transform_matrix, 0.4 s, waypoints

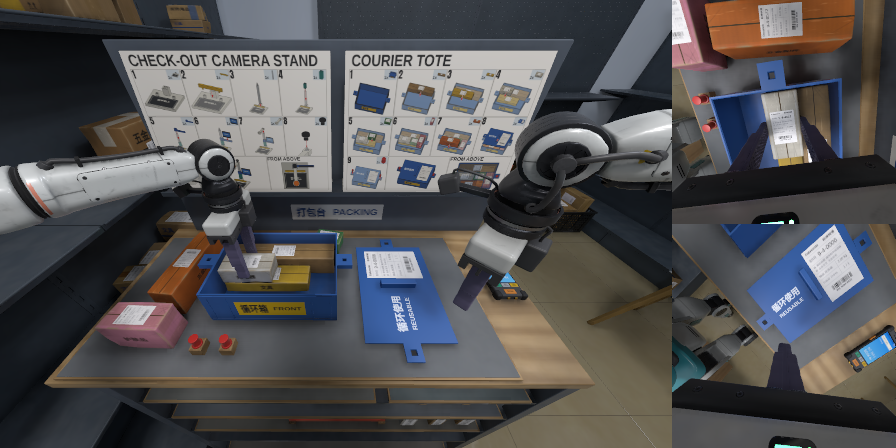R 378 -218 167, 1 0 -100, 68 -73 0, 0. L 530 216 94, 0 0 -100, 100 0 0, 58. Base. Head 0 38. Camera 156 0 505, 79 0 -62, 0 -100 0
right matrix: 0.729 0.684 0.005 0.378 0.684 -0.729 -0.001 -0.218 0.003 0.004 -1.000 0.167; gripper: 0.000
left matrix: -0.004 1.000 -0.003 0.530 1.000 0.004 -0.003 0.216 -0.003 -0.003 -1.000 0.094; gripper: 0.058
base: 0.000 0.000 0.000
head: 0.001 0.665

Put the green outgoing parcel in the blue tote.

right matrix: 0.729 0.684 0.005 0.378 0.684 -0.729 0.000 -0.218 0.003 0.004 -1.000 0.167
left matrix: 0.003 1.000 0.000 0.531 1.000 -0.003 -0.004 0.216 -0.004 0.000 -1.000 0.094; gripper: 0.073
